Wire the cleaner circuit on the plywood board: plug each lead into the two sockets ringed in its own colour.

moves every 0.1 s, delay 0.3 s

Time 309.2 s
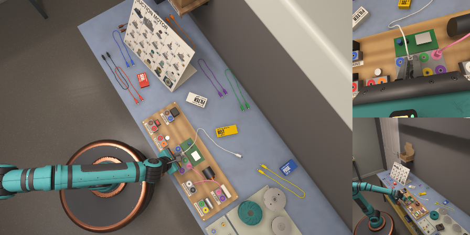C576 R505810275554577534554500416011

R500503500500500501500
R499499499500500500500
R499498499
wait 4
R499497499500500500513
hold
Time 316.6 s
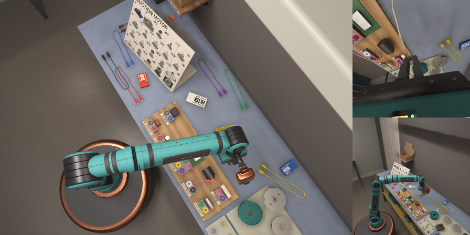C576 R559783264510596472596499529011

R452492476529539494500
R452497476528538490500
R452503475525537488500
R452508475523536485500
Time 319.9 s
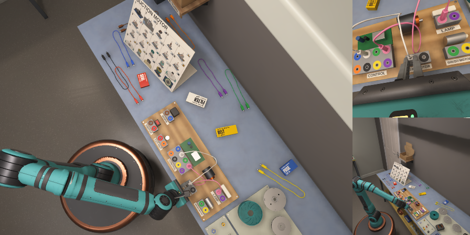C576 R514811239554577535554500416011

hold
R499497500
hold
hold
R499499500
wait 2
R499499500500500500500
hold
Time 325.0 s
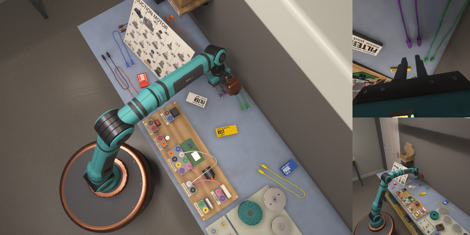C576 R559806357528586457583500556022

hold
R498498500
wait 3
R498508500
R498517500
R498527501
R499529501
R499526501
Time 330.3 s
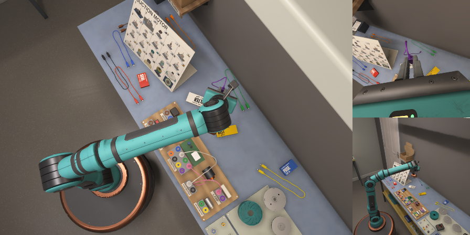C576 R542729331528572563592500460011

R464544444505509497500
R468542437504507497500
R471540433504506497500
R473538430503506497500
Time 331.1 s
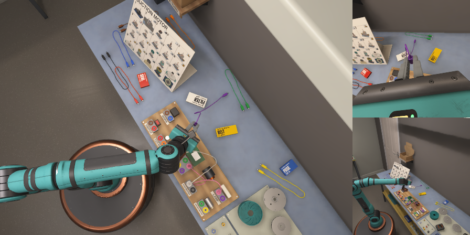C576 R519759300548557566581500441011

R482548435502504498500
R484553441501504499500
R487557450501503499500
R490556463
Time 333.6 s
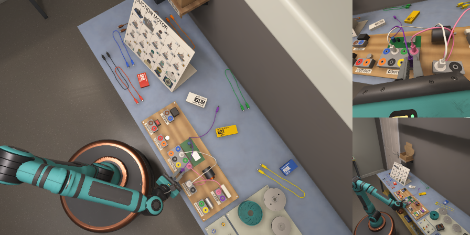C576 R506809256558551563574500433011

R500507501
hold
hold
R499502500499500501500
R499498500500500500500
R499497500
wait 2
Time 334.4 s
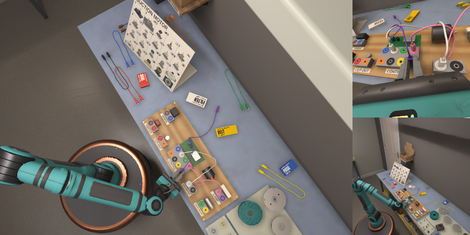C576 R506810256558551563574499432011

hold
R499499500500500500500
hold
hold
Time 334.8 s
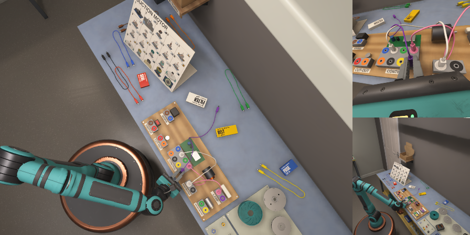C576 R506810256558551563574499432011

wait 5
R499499500500500500513
hold
hold
R497495496
R493490492501499500500
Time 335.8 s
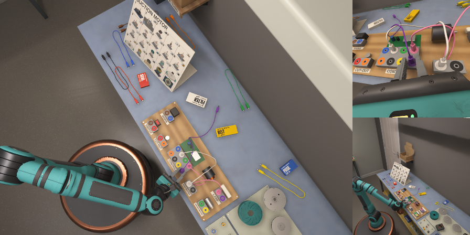C576 R506810256558552563574499432024

R487481487500496501500
R482472483498492502500
R483466487494485505500
R490464495490477507500
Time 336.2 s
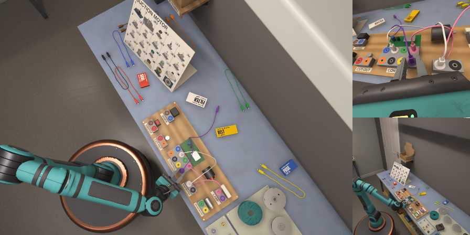C576 R505808254558551563574500433024

R500467509485467509500
R510471520480460509500
R518476529477455507500
R522481534475452505500
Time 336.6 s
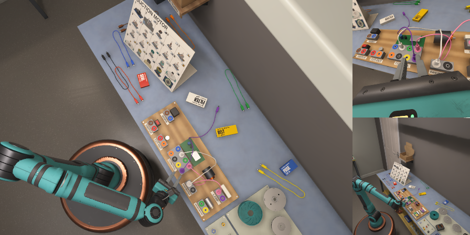C576 R500798251543559568585500447024

R525486537475451501500
R526489539475452498500
R527492540476452494500
R527494541477453491500
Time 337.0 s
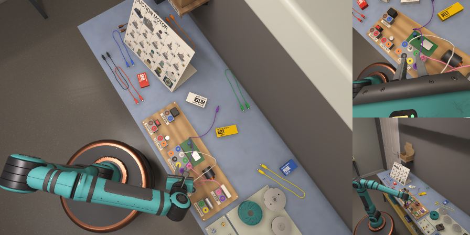C576 R506790261503579561600499496024

R528497542478452487500
R529499543480452484500
R530501544482452481500
R530502545485452478500
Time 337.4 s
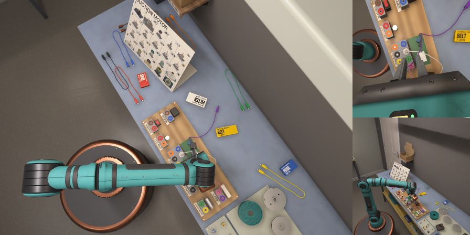C576 R516788274482594530586500551024

R530503546489451476500
R530504547492451474500
R530504547496451473500
R529505548500452472500
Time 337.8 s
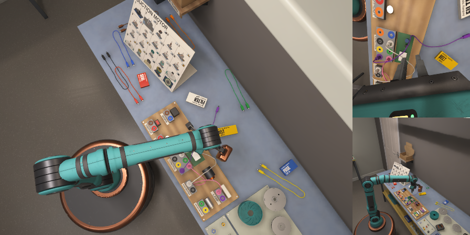C576 R526789289495600502545500589024

R528506547504452473500
R527507545508454474500
R525508542510457476500
R522508538512461479500
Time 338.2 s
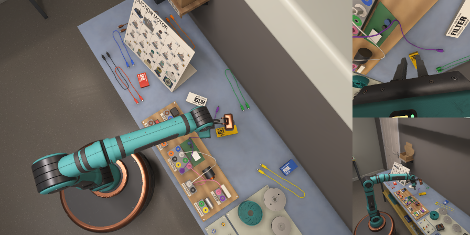C576 R536790306525597502488501599024

R520508535513465482500
R519508532515467485500
R518510530515469487500
R517511528516470489500
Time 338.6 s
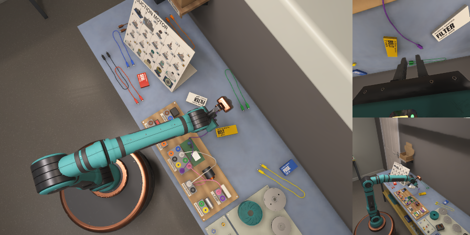C576 R545793320541586529441501581024

R515513526515473491500
R514516522515477493500
R511517516512482494500
R507517509508489496500
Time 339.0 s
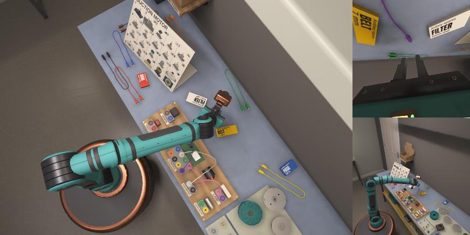C576 R550797331537574557416501554024

R502513504505494498500
hold
R499502500
R499499500500500500500
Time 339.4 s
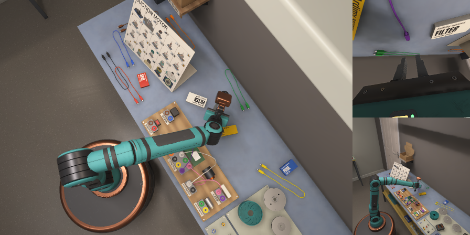C576 R554804337528564572407501536024

hold
hold
R498508499
R498518499
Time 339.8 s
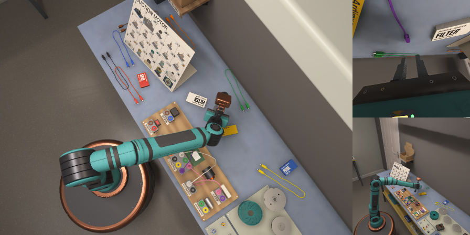C576 R554805337527563573406500535024

R498528498
R498530499
R499526499
R499521499
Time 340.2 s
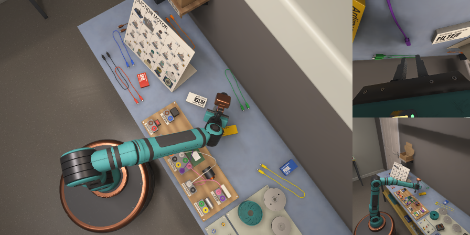C576 R554809337527563573406500535024

R499512499
R498507499
hold
hold
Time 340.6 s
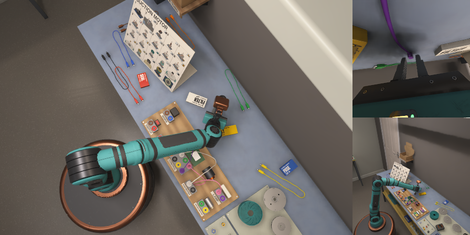C576 R554818337527563573406500535024

hold
R499499500500500500476
hold
hold
hold
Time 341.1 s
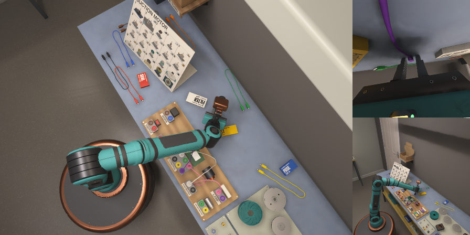C576 R554819337527563573406500535024

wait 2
R499492500
R499483498499502501500
R500469494497506501500
R500458488493511503500
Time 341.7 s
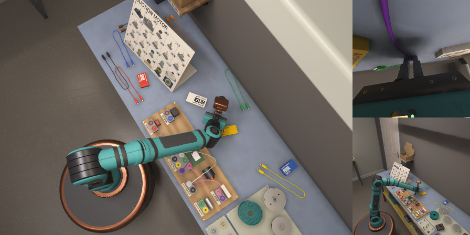C576 R554819337527563573406500535011

R501453481490517505500
R501453475487523507500
R502458471486527509500
R503462468486530510500
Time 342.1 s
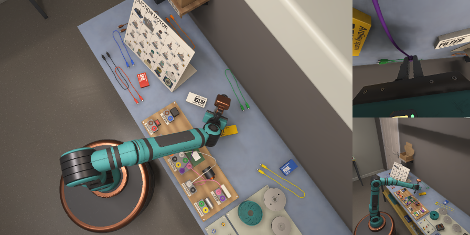C576 R554810334531567568409500542011

R504466465486532512500
R503467462487535513500
R502469459488538516500
R501471456489541517500
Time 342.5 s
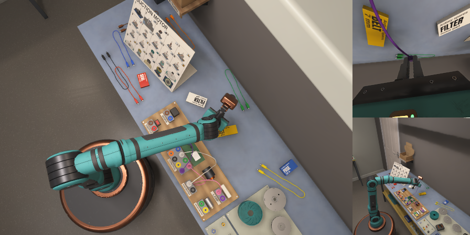C576 R555796325540579545426499567011

R502474453491544519500
R501477451493546520500
R501479449497548521500
R500482449500548521500
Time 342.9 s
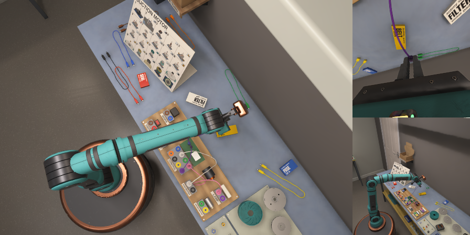C576 R556786311538591517462499592011

R500485448503548521500
R499487448505548520500
R499490447508549519500
R499491448510549517500
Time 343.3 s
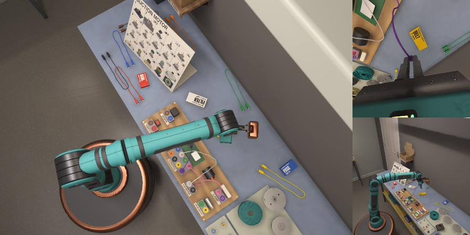C576 R557779295519598498517498599011

R499494448513548515500
R498495448515548513500
R497497447517548511500
R497498447517548508500
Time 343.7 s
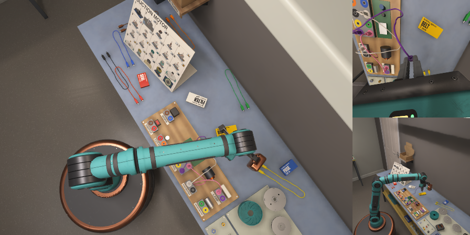C576 R558776277498600503568499574011

R497501447518548505500
R496502447518547502500
R495506446518547500500
R494509445518547497500
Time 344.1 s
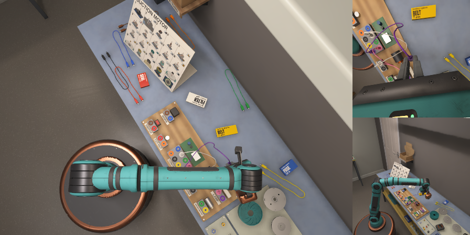C576 R558775259494596526597499526011

R494516445517547495500
R494522446515545493500
R494535453512539492500
R495545461509532493500
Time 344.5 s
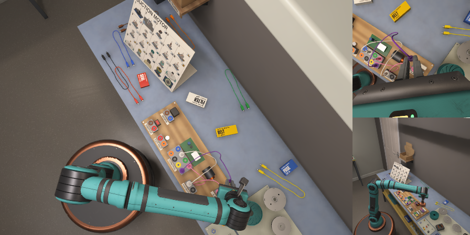C576 R557778241514588545596500471011

R496551474505522495500
R497549484502513497500
R498539493
R498528497500502499500
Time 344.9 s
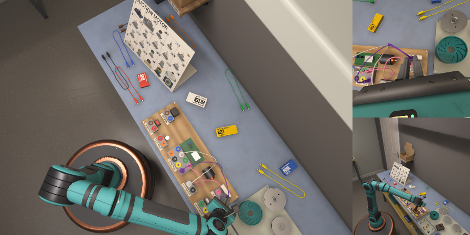C576 R555790226541579545574500432011

R498515499
hold
hold
hold
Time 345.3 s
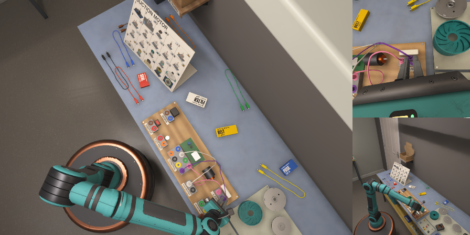C576 R555803223546578543568500427011

R500502500498500502500
R500506500497500503500
R500508500497500503500
R499508500498500502500
R499506500
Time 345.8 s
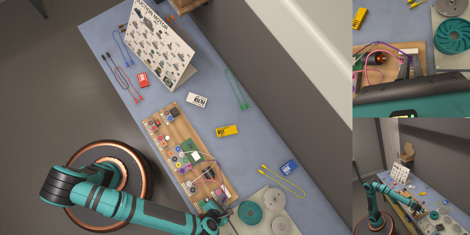C576 R555805223546578542568500427011

R498506500
R499506500
R498507500
R499510500
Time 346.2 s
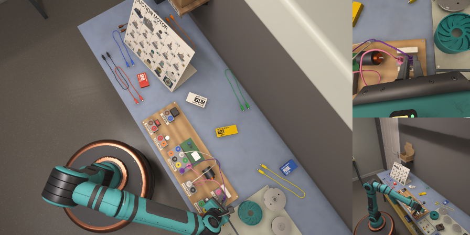C576 R555808223543581540568500426011

R499511500
R499511500
R499511501
hold
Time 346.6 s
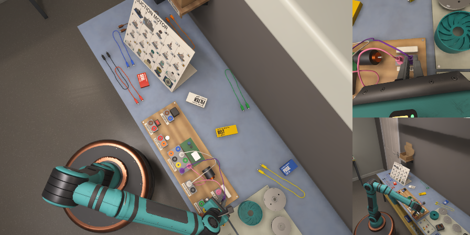C576 R555809223544580540568500427011

hold
R499502500499500501500
R499498500500500500500
R499497500
